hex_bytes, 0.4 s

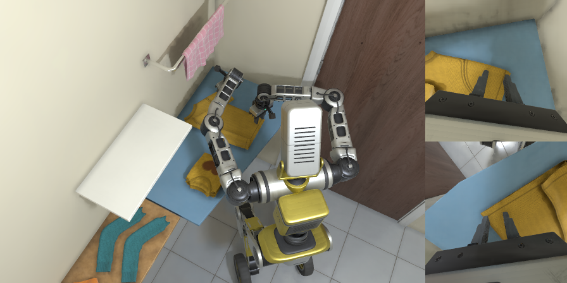R 221 1518 1013, 0 100 0, -75 0 -66, 30. L 46 1513 1190, -26 90 35, 80 0 59, 34. Base. Camera 1554, 0 86 50, 100 0 0

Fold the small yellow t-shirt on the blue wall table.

7E27B18BB800800800B9381588890B7A28018E8B1D800800800
